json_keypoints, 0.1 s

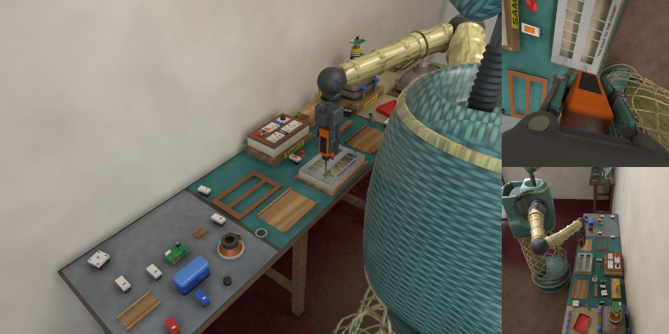R 451 -365 203, -2 2 -100, -98 19 2, 41. Camera 63 655 933, 46 -65 -61, -84 -54 -6
{"arm": {"points": [453.1, -366.6, 322.9, 481.2, -370.5, 202.3, 420.8, -358.9, 203.6]}}

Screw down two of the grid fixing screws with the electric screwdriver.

{"arm": {"points": [451.7, -365.7, 338.6, 473.1, -369.6, 218.5, 429.3, -361.1, 218.7]}}
